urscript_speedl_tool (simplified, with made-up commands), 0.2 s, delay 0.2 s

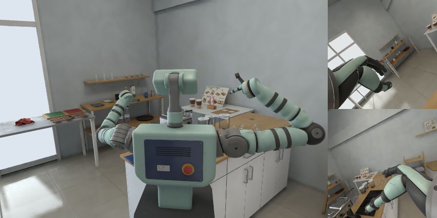R 376 190 1136, -41 38 83, 84 -19 50, 81, tips 13 -10 103, 20 89 104, 5 90 105. L -279 368 1564, -3 87 49, 38 46 -80, 26, tips 13 -20 104, 20 -59 105, 6 -59 106. Base. Camera 784, -1 24 97, 100 3 0

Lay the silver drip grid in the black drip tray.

right: speedl(in_tool([0.001, -0.004, -0.003, 0.00, 0.00, 0.00]), a=5)
right: rq_move(0)
right: set_thumb([0.000, 0.000, 0.000])
right: set_index([0.000, 0.000, 0.000])
right: set_middle([0.000, 0.000, 0.000])
left: speedl(in_tool([-0.003, 0.002, -0.003, 0.00, 0.00, 0.00]), a=5)
left: rq_move(172)
left: set_thumb([0.000, 0.000, 0.000])
left: set_index([0.000, 0.000, 0.000])
left: set_middle([0.000, 0.000, 0.000])
set_base([0.000, 0.000, 0.00])
